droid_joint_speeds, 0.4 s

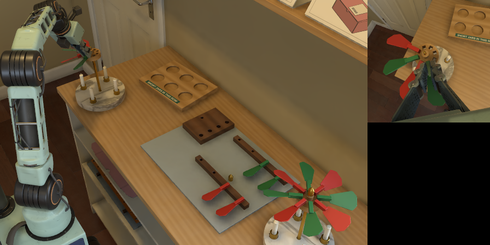R joints -45 11 14 89 -20 52 29, 401 457 1097, 44 28 -85, 60 -80 4, 9. Torso joints 242. Base. Camera -91 -937 2019, 41 62 -67, 83 -56 -2

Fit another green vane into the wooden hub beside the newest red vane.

[-0.30, 0.19, -0.09, -0.25, -0.36, 0.36, 0.96, 1.00, 0.000, 0.000, 0.000, 0.000]
